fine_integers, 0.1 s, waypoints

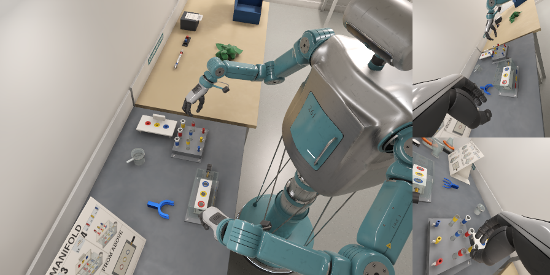R 429 -373 161, 0 0 -100, 97 23 0, 23, tips 15 28 124, 24 66 125, 6 65 125. L 514 194 247, -1 0 -100, -38 92 0, 19, tips 16 -31 123, 21 -64 124, 4 -67 124. Base. Camera 670 478 1066, -22 -59 -77, -96 27 6
42899,-37256,16129,19488,24626,69,2261,1508,2788,12420,2357,6562,12526,604,6534,12540,51418,19366,24683,6098,-30763,-17,1911,1601,-3096,12260,2095,-6351,12400,430,-6663,12449,0,0,0

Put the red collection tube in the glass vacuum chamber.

42928,-37206,16152,19493,24592,34,2290,1523,2789,12426,2356,6625,12527,601,6532,12548,52980,18619,21731,3050,-31224,-13,2819,1544,-2469,12414,2095,-6794,12524,429,-6861,12598,-6,8,1
